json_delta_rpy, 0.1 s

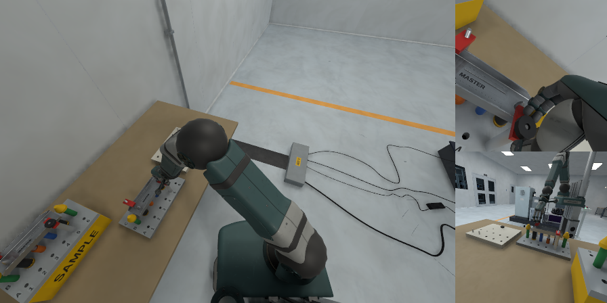R 381 490 146, 0 1 -100, 57 82 1, 37, tips 15 20 124, 23 73 125, 6 72 125. Base. Head 0 54. Camera 13 173 898, 59 0 -81, 0 -100 0

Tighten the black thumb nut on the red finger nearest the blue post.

{"arm": {"grip": 0.43, "middle": {"middle_x": 1.0, "middle_y": 0.1, "middle_z": 0.0}}}
